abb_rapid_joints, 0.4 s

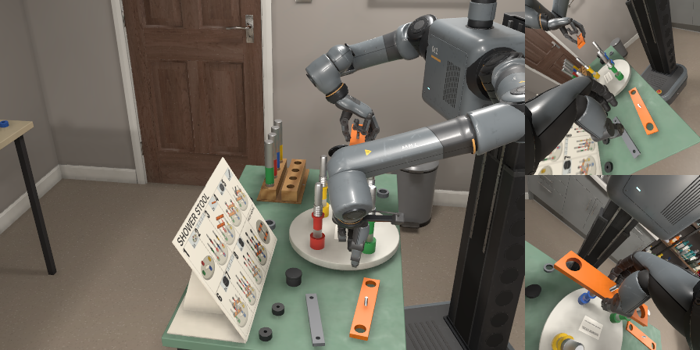R joints 48 49 -44 127 113 -101 -74, 335 -62 289, -1 1 -100, -94 33 1, 36, tips 17 21 123, 26 74 124, 6 74 124, -14 42 57. L joints 62 87 -76 87 136 -81 -105, 481 401 233, 0 0 -100, 32 95 0, 36, tips 16 -20 124, 26 -73 125, 6 -73 124, -13 -40 66. Torso joints 717. Base. Camera 801 1314 916, -12 -88 -46, -99 15 -3
T_ROB_R: MoveAbsJ [48.2,48.6,-44.2,127.3,113.1,-100.7,-73.7], vmax, fine, tool0;
T_ROB_R: g_MoveTo 36.2;
T_ROB_R: Set_thumb [16.7,20.9,123.0];
T_ROB_R: Set_index [26.0,73.5,124.4];
T_ROB_R: Set_middle [5.6,73.6,124.3];
T_ROB_R: Set_ring [-13.5,42.5,56.9];
T_ROB_L: MoveAbsJ [62.0,86.9,-75.5,86.7,135.6,-80.6,-105.2], vmax, fine, tool0;
T_ROB_L: g_MoveTo 36.4;
T_ROB_L: Set_thumb [16.4,-20.1,123.5];
T_ROB_L: Set_index [25.9,-73.1,125.1];
T_ROB_L: Set_middle [5.6,-72.8,124.5];
T_ROB_L: Set_ring [-13.1,-40.3,66.4];
Set_torso [717.1];
Set_base [0.0,0.0,0.0];

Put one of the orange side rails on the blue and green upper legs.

T_ROB_R: MoveAbsJ [55.9,34.8,-50.2,121.0,108.9,-97.7,-65.8], vmax, fine, tool0;
T_ROB_R: g_MoveTo 21.2;
T_ROB_R: Set_thumb [19.8,45.9,116.0];
T_ROB_R: Set_index [25.0,59.9,121.5];
T_ROB_R: Set_middle [5.6,61.8,121.0];
T_ROB_R: Set_ring [-13.3,41.7,57.4];
T_ROB_L: MoveAbsJ [62.0,86.9,-75.5,86.7,135.6,-80.6,-105.1], vmax, fine, tool0;
T_ROB_L: g_MoveTo 36.6;
T_ROB_L: Set_thumb [16.4,-20.2,123.5];
T_ROB_L: Set_index [25.9,-73.7,125.1];
T_ROB_L: Set_middle [5.6,-72.6,124.5];
T_ROB_L: Set_ring [-13.2,-40.1,66.4];
